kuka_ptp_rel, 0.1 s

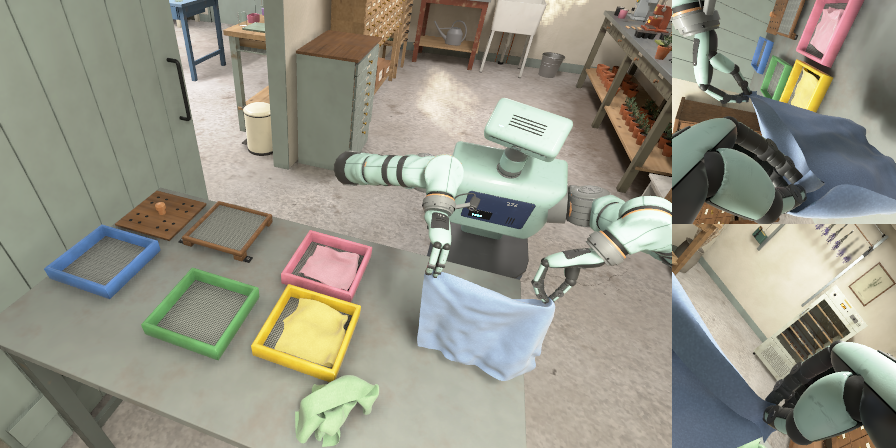R joints 115 68 -57 103 96 -97 83, 626 -155 300, 31 0 -95, 94 13 31, 0, tips 14 36 103, 18 47 105, 3 45 104. L joints 118 53 -55 76 134 -92 -15, 619 62 301, 38 0 -92, 0 100 0, 0, tips 14 -34 103, 18 -46 105, 3 -46 104. Torso joints 113. Base. Camera 1217 -186 858, -74 -22 -63, -32 95 4

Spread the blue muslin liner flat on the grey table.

R: PTP_REL {A1 0.72, A2 -0.16, A3 -0.16, A4 -0.25, A5 0.30, A6 -0.82, A7 0.86}
L: PTP_REL {A1 0.57, A2 -0.44, A3 0.05, A4 -1.33, A5 0.62, A6 -1.11, A7 -0.82}
